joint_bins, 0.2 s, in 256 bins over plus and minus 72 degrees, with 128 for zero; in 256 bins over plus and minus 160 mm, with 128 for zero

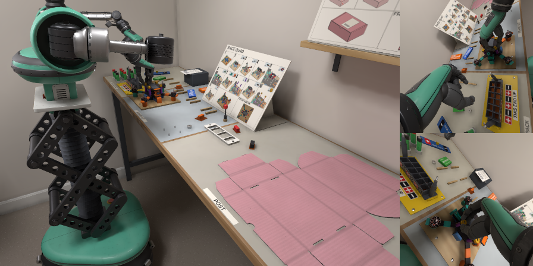R joints 86 11 -97 114 42 -80 84, 359 134 91, 0 0 -100, 91 42 0, 8, tips 15 35 123, 23 58 124, 6 57 124, -10 43 56, -22 41 51. L joints 71 102 -67 118 117 -58 -40, 384 354 185, 0 0 -100, -64 77 0, 21, tips 15 -22 125, 16 -72 125, 6 -44 75, -10 -40 66, -21 -39 60. Torso joints 292. Base. Camera 2 -1163 494, 40 79 -47, 89 -46 -1

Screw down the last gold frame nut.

124 117 130 120 128 104 155 0 128 128 128 128 128 128 128 128 128 128 128 128 128 128 128 128 128 128 128 128 128 128 55 128 128 128 128 128 128 128 128 128 128 128 128 128 128 128 128 128 128 128
